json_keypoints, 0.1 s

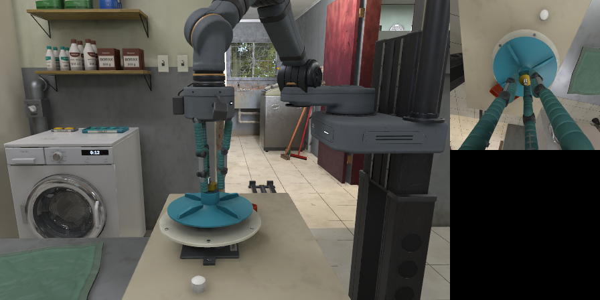R 466 317 138, 0 0 -100, 54 84 0, 28. Camera 435 942 350, 0 -98 -22, -100 0 -1
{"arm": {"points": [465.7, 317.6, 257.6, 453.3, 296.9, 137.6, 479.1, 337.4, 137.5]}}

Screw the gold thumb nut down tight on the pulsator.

{"arm": {"points": [467.0, 317.6, 257.7, 458.5, 312.1, 137.7, 475.9, 321.9, 137.7]}}
